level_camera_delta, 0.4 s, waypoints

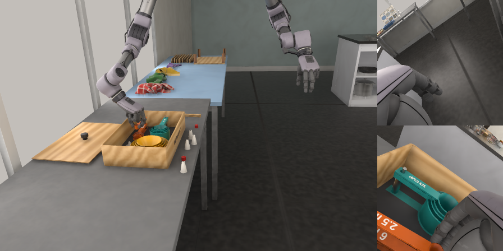R -252 495 1223, 1 100 4, 98 0 -18, 17, tips 15 28 125, 22 61 126, 5 59 125, -11 41 60, -27 39 55. L 508 362 1290, 0 100 0, -3 0 100, 96, tips 15 10 123, 26 -104 125, 5 -104 125, -11 -40 66, -27 -38 59. Base. Camera 573, -1 38 92, 100 4 0

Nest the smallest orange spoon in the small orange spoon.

R500520499500500500485t500506499i500496499m500498499r500500501l500500501 L500500500t500500500i500500500m500501500r500500500l500500500 B500500500
